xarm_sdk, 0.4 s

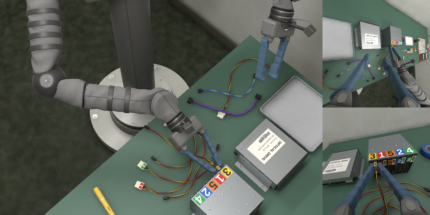R 695 86 86, 79 43 -43, 47 -88 -1, 6. L 522 292 248, 55 -33 -77, 19 -85 50, 42. Camera 1142 -184 1456, -45 11 -89, 28 96 -2
right.set_servo_cartesian([694.6, 85.6, 86.2, -179.1, -64.3, 27.2])
right.set_gripper_position(44)
left.set_servo_cartesian([522.3, 292.3, 247.7, 147.1, -24.1, 27.2])
left.set_gripper_position(287)

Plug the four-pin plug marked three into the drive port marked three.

right.set_servo_cartesian([694.6, 85.5, 87.2, -179.1, -64.4, 27.2])
right.set_gripper_position(134)
left.set_servo_cartesian([522.1, 292.4, 247.8, 147.1, -24.1, 27.2])
